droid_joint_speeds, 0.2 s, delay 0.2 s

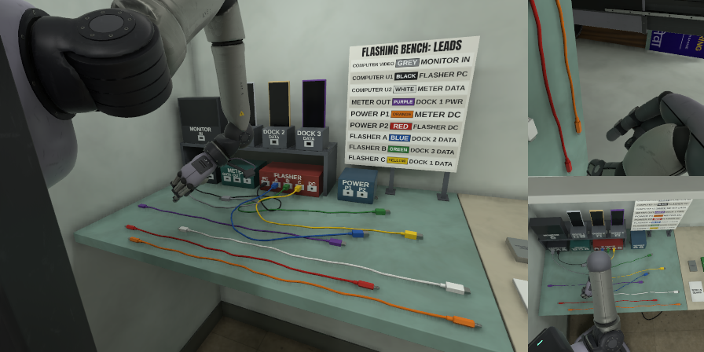R joints 128 24 -16 114 43 -61 132, 342 -163 99, 39 58 -72, -83 56 0, 14, tips 12 21 104, 12 57 105, 6 36 62, -8 34 55. Torso joints 810. Base. Camera -330 -268 362, 94 -13 -33, -16 -99 -5

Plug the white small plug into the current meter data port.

[-0.10, 0.02, 0.05, -0.06, 0.02, 0.03, -0.03, 0.83, 0.000, 0.000, 0.000, 0.000, 0.000, 0.000, 0.000, 0.000, 0.000, 0.000, 0.000, 0.000, 0.000, 0.000, 0.000, 0.00]
